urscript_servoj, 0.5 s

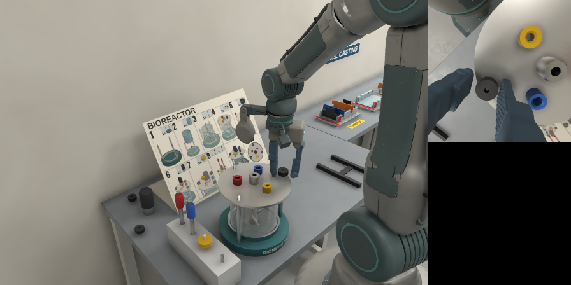R joints 18 0 133 0 47 42, 356 -104 185, 0 0 -100, 86 51 0, 36. Torso joints 149. Base. Camera -100 491 698, 67 -56 -49, -66 -75 -4
servoj([0.3095, 0.0013, 2.3215, -0.0016, 0.8204, 0.7269])
rq_move(152)
set_torso([0.149])
set_base([0.000, 0.000, 0.0000])

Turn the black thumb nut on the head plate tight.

servoj([0.3067, -0.0430, 2.3703, 0.0057, 0.8118, -0.4493])
